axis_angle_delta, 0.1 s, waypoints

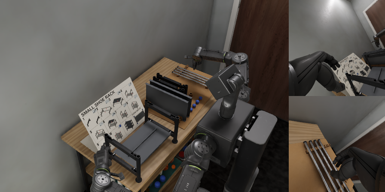R 513 -607 146, -1 5 -100, 40 -91 -5, 16, tips 12 25 104, 20 54 105, 6 53 105, -8 34 55, -18 33 50. L 391 425 334, 27 -63 -72, -65 43 -62, 41, tips 7 -5 104, 18 -58 106, 3 -59 105, -8 -34 56, -18 -33 50. Base. Camera -205 983 1407, 44 -60 -67, -81 -59 0

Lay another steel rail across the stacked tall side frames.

right position: 0.5 -5.9 -3.5; rotation: 0.09 -0.14 -0.99 11.9; gripper: 1.6; thumb: 0.0 0.0 0.0; index: 0.0 0.0 0.0; middle: 0.0 0.0 0.0; ring: 0.0 0.0 -0.1; little: 0.1 0.0 0.0
left position: 0.0 0.0 0.0; rotation: 0.90 0.10 0.42 0.4; gripper: 4.2; thumb: 0.0 0.0 0.0; index: 0.1 -0.1 0.1; middle: 0.0 0.0 0.0; ring: 0.0 0.0 -0.1; little: 0.1 0.0 -0.1
base: 0.0 0.0 0.0
